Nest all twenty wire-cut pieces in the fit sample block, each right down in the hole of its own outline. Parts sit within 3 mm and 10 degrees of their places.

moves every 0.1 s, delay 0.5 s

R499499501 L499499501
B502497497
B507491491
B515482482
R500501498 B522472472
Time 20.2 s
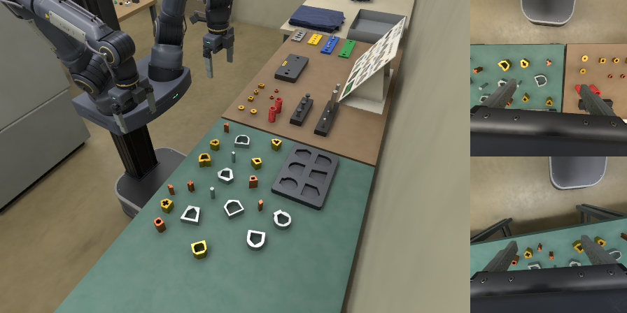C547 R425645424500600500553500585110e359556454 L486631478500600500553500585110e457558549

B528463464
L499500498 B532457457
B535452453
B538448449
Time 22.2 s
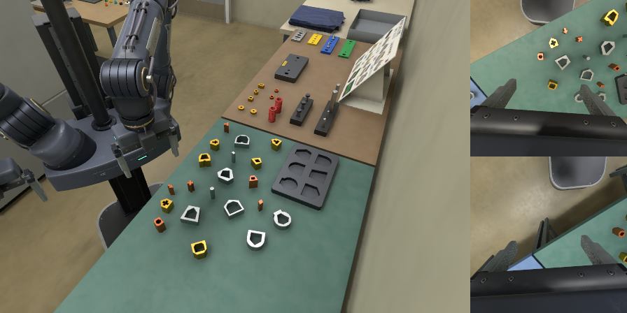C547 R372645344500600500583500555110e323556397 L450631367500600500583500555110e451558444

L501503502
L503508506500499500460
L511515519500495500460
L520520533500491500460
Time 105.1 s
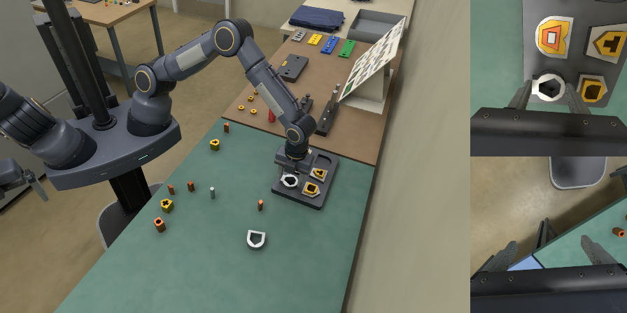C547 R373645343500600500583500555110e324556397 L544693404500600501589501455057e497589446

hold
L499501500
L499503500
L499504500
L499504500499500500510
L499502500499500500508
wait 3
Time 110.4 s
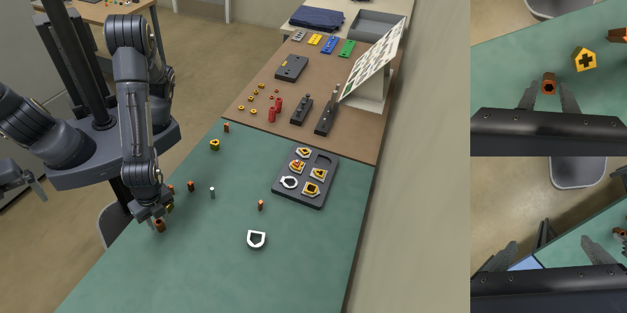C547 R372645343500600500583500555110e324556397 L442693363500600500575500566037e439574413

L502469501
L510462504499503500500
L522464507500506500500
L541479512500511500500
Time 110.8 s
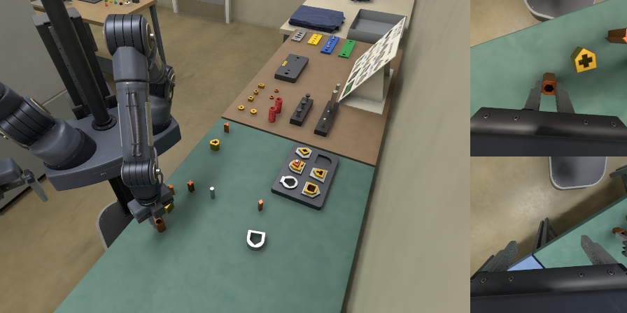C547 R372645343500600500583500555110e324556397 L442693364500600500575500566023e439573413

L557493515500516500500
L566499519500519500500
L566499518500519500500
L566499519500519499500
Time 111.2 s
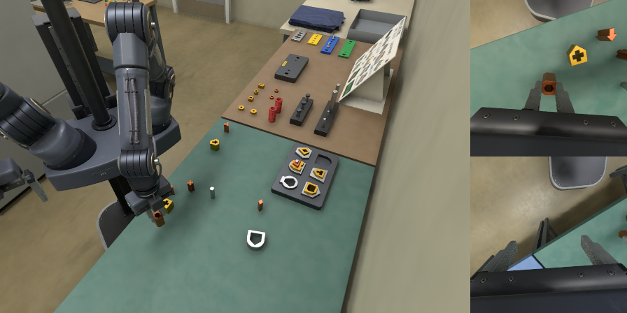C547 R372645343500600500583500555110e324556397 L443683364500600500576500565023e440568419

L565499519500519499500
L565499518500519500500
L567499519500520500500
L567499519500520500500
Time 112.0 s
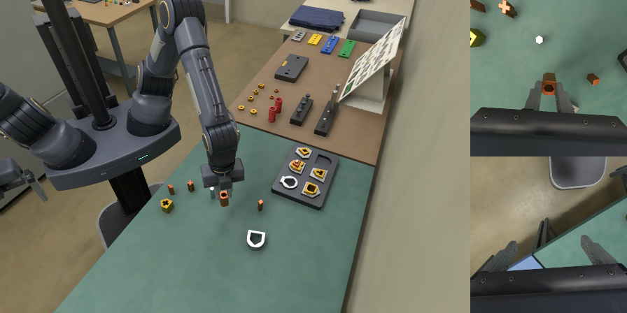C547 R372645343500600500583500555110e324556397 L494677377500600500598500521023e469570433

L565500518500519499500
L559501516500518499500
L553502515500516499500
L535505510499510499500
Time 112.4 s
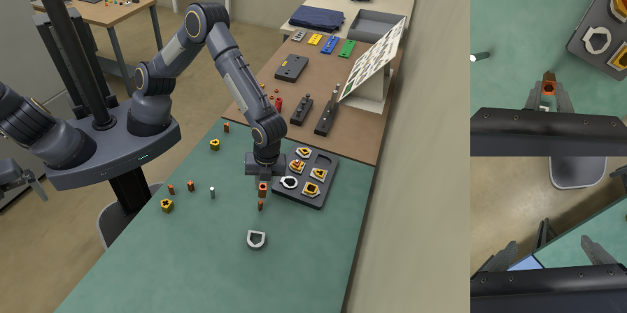C547 R372645343500600500583500555110e324556397 L523677385500600500600500492023e483577438

L518507505499505499500
L506505502500503499500
L500501500
L499500500500500500500
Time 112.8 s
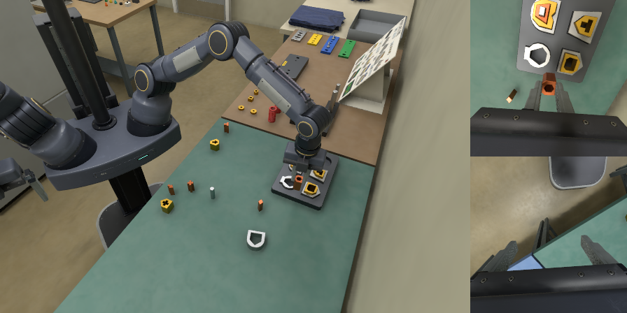C547 R373645343500600500583500555110e324556397 L551678393499600500593501464023e496590440

hold
hold
hold
hold
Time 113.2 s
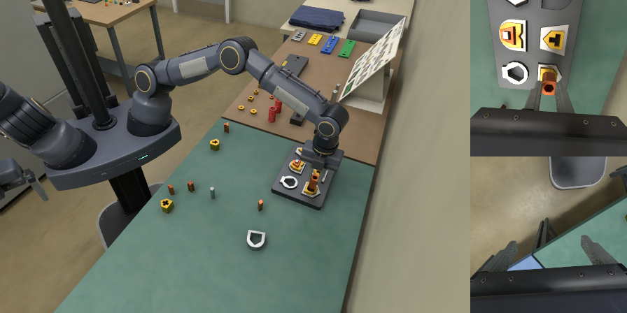C547 R373645343500600500583500555110e324556397 L562681396500600500589500455023e501599440

L498498500
L497498500
hold
L499498500
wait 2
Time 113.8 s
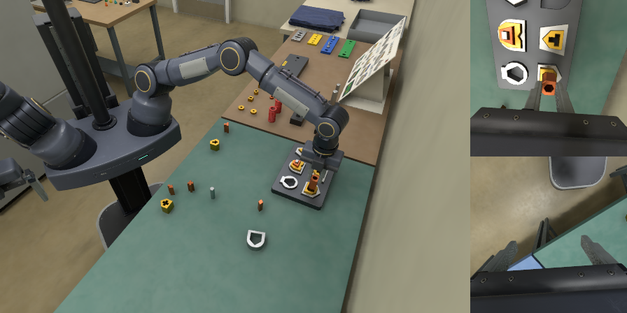C547 R373645343500600500583500555110e324556397 L562681395500600500589500454023e501599439

L499500501
L499502501
L499503500
L498504499
L498504500
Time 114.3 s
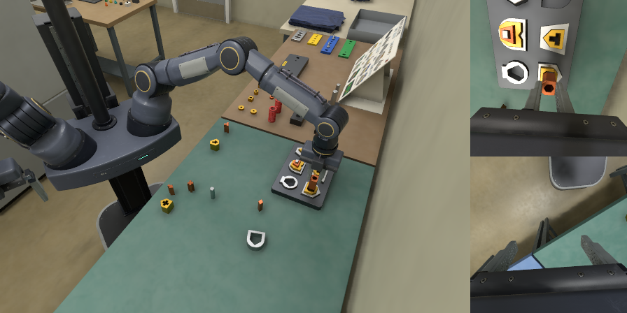C547 R373645343500600500583500555110e324556397 L561681395500600500589500455023e501599439

L499503501
hold
hold
hold
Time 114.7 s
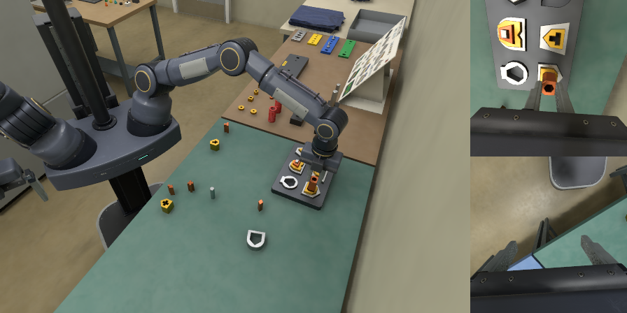C547 R373645343500600500583500555110e324556397 L561682395500600500589500454023e501599439

L499504500
L499510500
L499513501
L499513501
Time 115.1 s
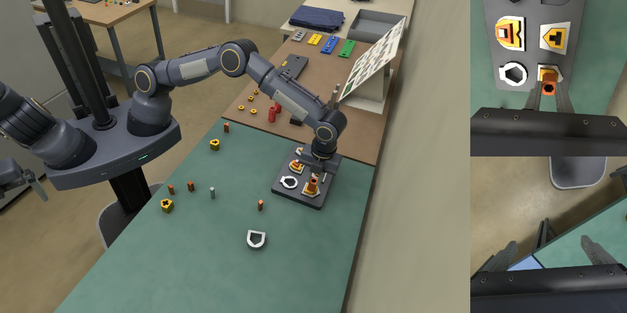C547 R373645343500600500583500555110e324556397 L561684395500600500589500454023e501600439

L499509501
L499506500500500500510
L499502500500500500508
hold
hold
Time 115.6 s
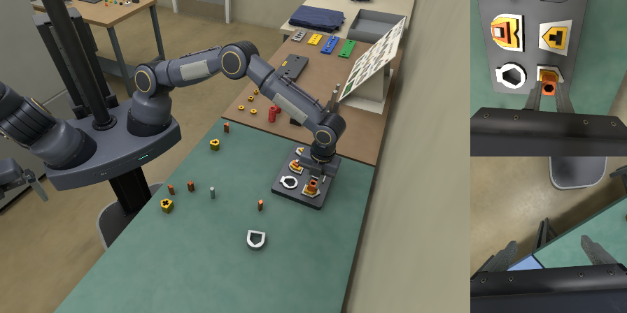C547 R373645343500600500583500555110e324556397 L561688395500600500589500455023e502602438

L499497501
L498485501500501500500
L494473499500502500497
L480469494500506499500
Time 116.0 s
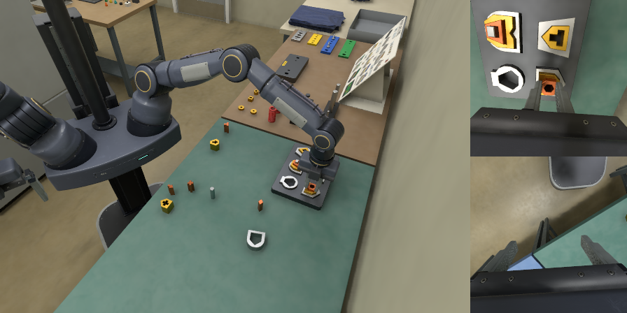C547 R372645343500600500583500555110e324556397 L561691395500600500589500455027e502604438

L463474489500511500500
L449484484500516500500
L441495482500519500500
L439503481500519500500
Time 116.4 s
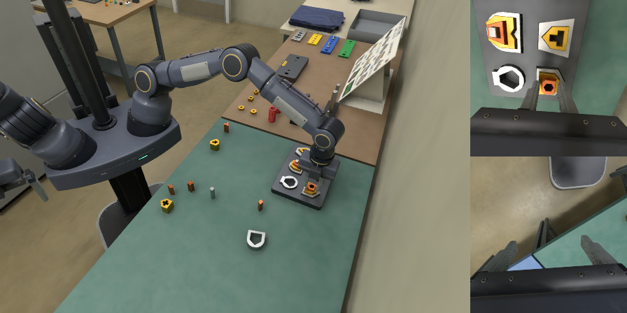C547 R373645343500600500583500555110e324556397 L561689395499600500589501454031e502602438

L442508483500518500500e482484493
L453514486500514501500e487492490
L469519491500509501500e495501490
L484516496500505500500
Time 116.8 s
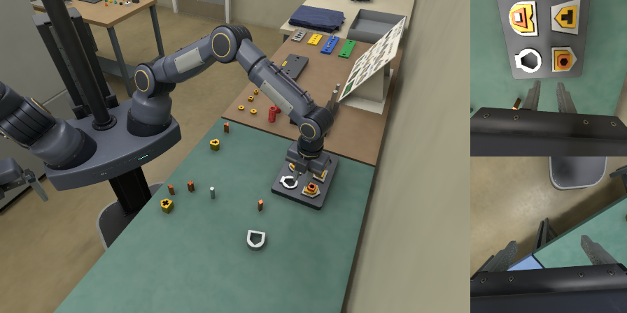C547 R372645343500600500583500555110e324556397 L547679390500600500581500441028e495589440

L495509500500502500500
L499503501
hold
hold
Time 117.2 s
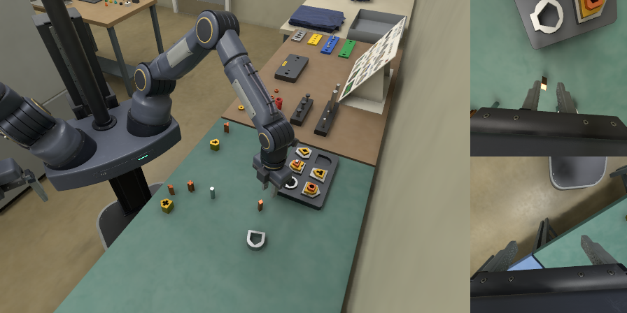C547 R372645343500600500583500555110e324556397 L523682383500600500563500422028e487581438

hold
hold
L500500501
hold
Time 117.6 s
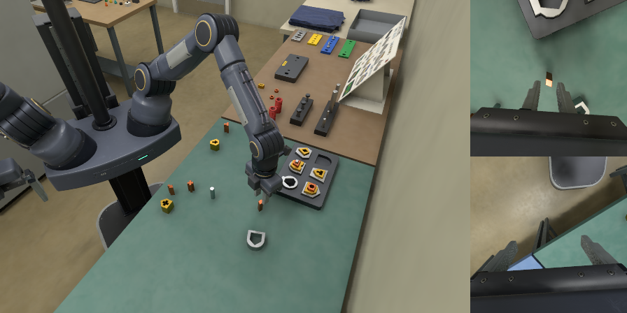C547 R372645343500600500583500555110e324556397 L519687382500600500559500419028e487582436

hold
L500499501
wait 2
L499506500500501500500
L498512500500502500500
L498513500500502500500
L499510501500501500473
L500505501
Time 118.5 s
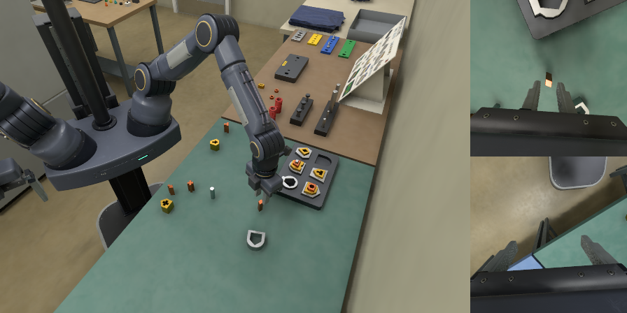C547 R372645343500600500583500555110e324556397 L519687382500600500559500419028e487582436

hold
hold
hold
hold
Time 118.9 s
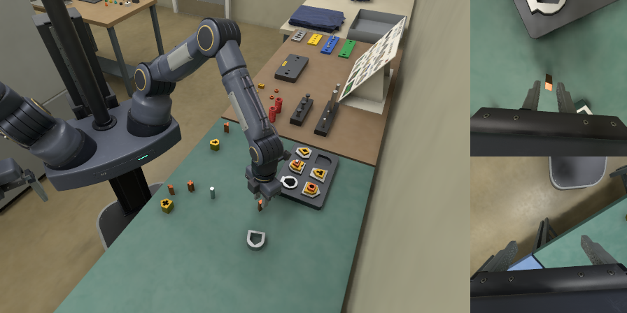C547 R372645343500600500583500555110e324556397 L519692381500600500557500418028e488584435

L499497501
L500486501500499500500
L502473504500497500500
L512459516500489500500
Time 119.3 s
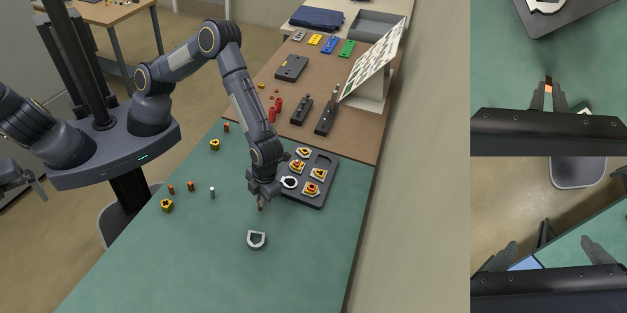C547 R372645343500600500583500555110e324556397 L519693381500600500557500418012e489585434

L522454531500479500500
L532463543500470500500
L538478550500464500500
L540491552500462500500
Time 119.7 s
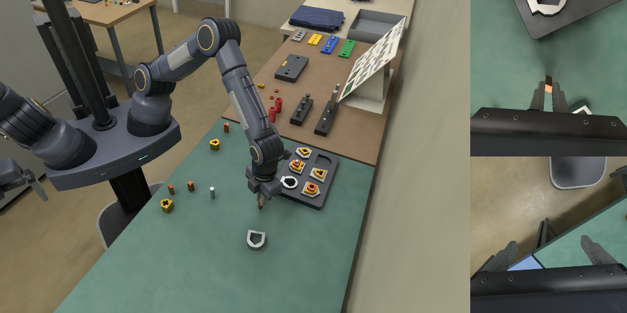C547 R373645343500600500583500555110e324556397 L519689381500600500558500419012e488584435

L540497552500463500500
L540500553500462500500
L540500553500462500500
L538503551500463500500
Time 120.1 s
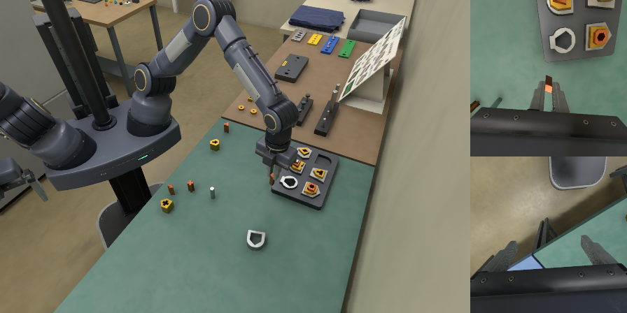C547 R372645343500600500583500555110e324556397 L530673396500600500582500443012e485576445

L536508548501466500500
L529515539501473499500
L519519526500482499500
L509515513500491499500
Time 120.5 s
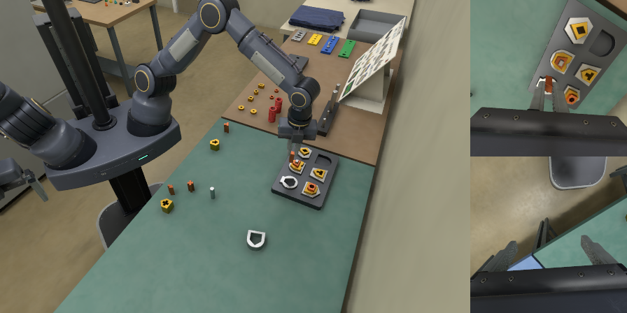C547 R373645343500600500583500555110e324556397 L548672418500600500600500497012e488576453

L502508504500497500500
L499503500
hold
hold
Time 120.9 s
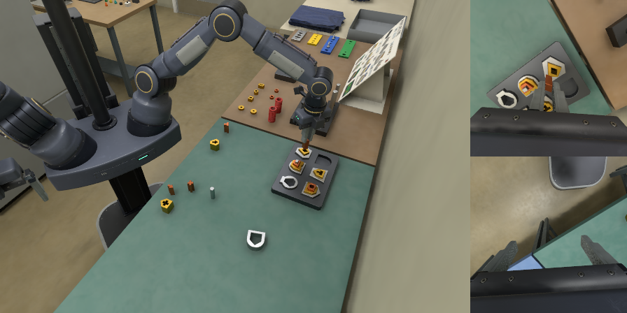C547 R373645343500600500583500555110e324556397 L562677436500600500591500541012e495582456

hold
hold
hold
L498498500
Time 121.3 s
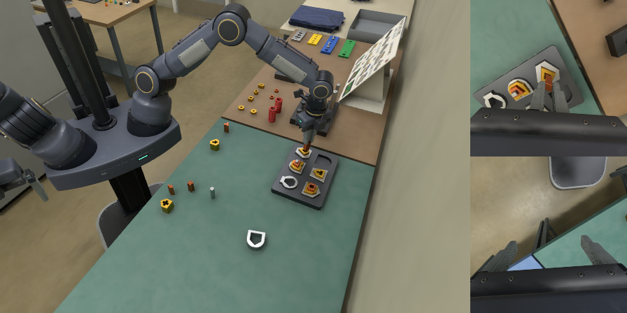C547 R373645343500600500583500555110e324556397 L563681438500600500589500546012e497585457

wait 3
L499501501
L498502501
L498504500
L500504498
L500504499
L499503500
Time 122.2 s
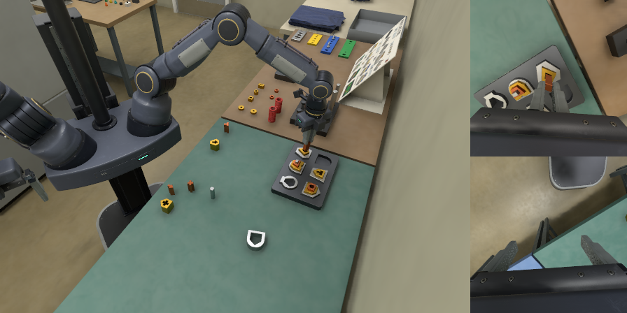C547 R373645343500600500583500555110e324556397 L563681438500600500589500546012e497585457

L499502500
hold
hold
hold
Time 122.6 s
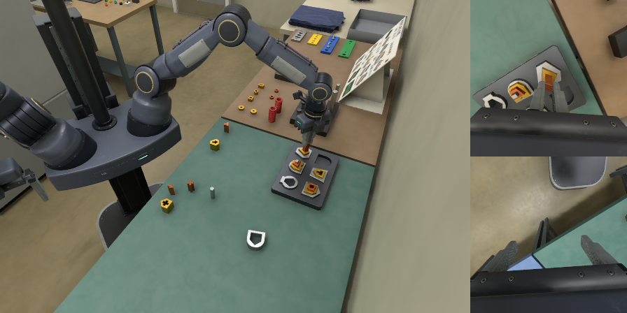C547 R373645343500600500583500555110e324556397 L563683438500600500589500546012e498586456

L499504500
L499510500
L499514500
L499512500
L499509500
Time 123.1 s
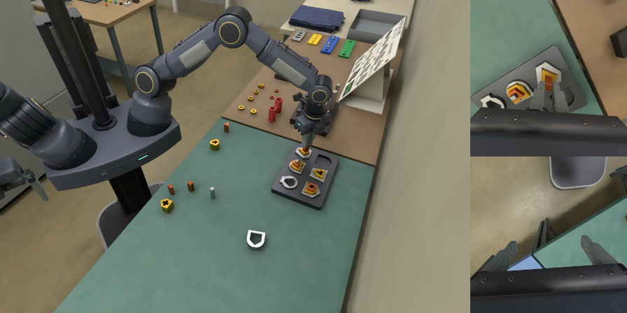C547 R373645343500600500583500555110e324556397 L563684438500600500589500546012e498586456

L499505500500500499510
L499503500500500499508
hold
hold
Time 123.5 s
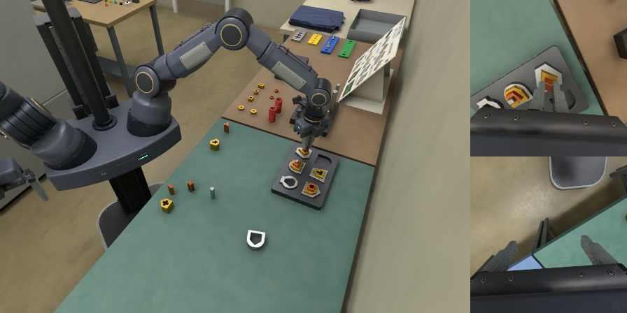C547 R373645343500600500583500555110e324556397 L563688438500600500589500546012e499588456

L499497501
L499489501
L497481501500501500529
L489478502500502500500
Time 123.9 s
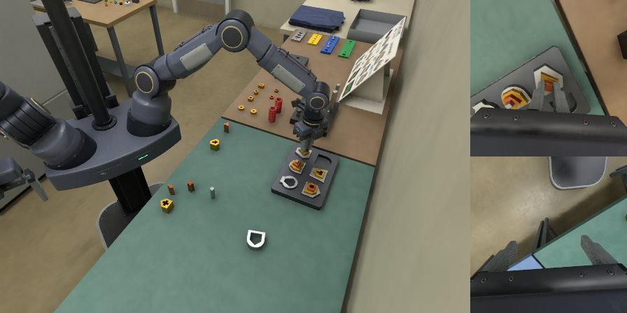C547 R372645343500600500583500555110e324556397 L563691438500600500589500546020e500589455

L477482504500503500500
L458489507500506500500
L442495510500509500500
L434498512500511500500
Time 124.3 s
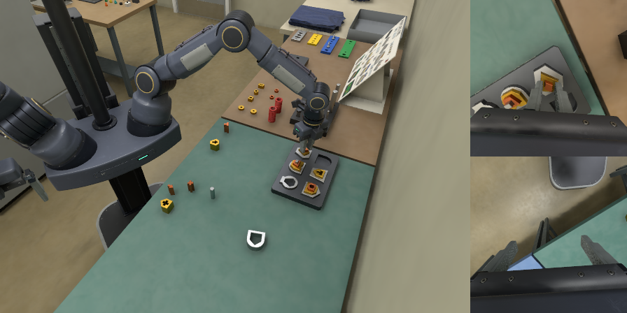C547 R373645343500600500583500555110e324556397 L563690438500600500589500546020e499588455

L432499512500511501500
L431500512500510501500
L430499512500511501500
L431499512500511501500
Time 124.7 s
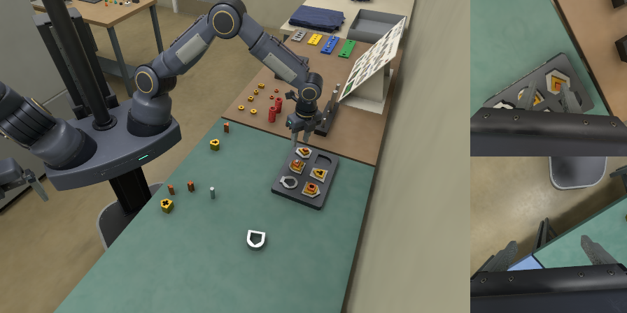C547 R373645343500600500583500555110e324556397 L553683439500600500591500541047e492578459

L432500512500511500500
L433503512500510500500
L436506511500510501500
L451512509500508501500
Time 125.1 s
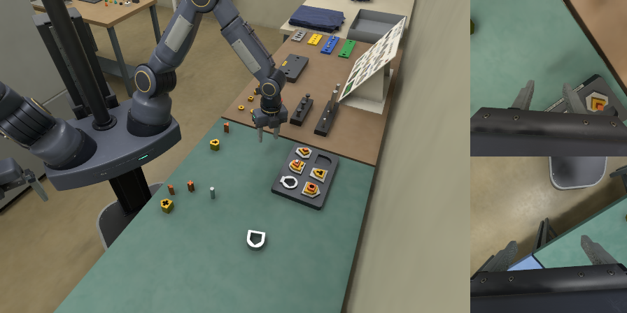C547 R373645343500600500583500555110e324556397 L525683444501600500597500526049e478565467

L466516506501505501500
L481513503
L494507501
hold
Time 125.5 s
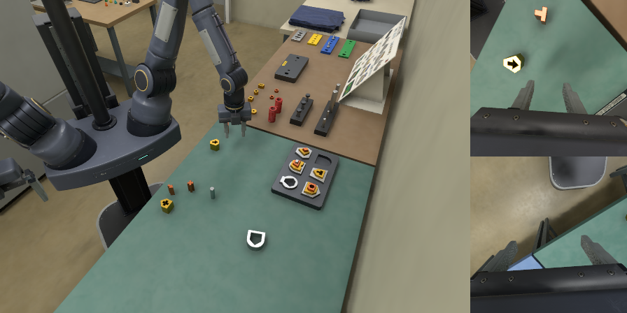C547 R372645343500600500583500555110e324556397 L495683449501600499599499510049e464558477

hold
L500500501
hold
L499501501
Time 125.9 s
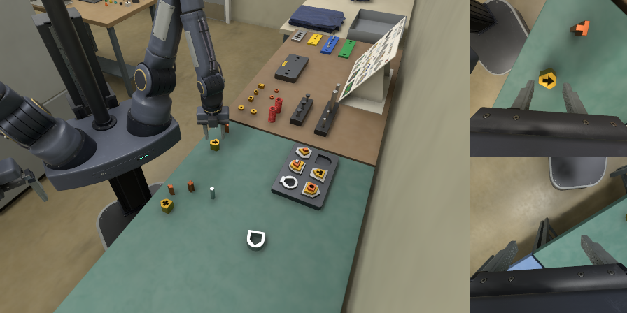C547 R372645343500600500583500555110e324556397 L479689452500600500600500502049e463558477

L499506501
L499512500499501500500
L499513500
L499511501500500500460
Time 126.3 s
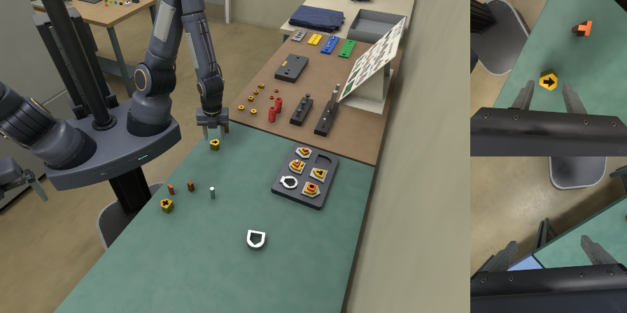C547 R372645343500600500583500555110e324556397 L479689452500600500600500502049e464558476

L499506501500500500460
L499501501500500500460
hold
L500499501500500500460
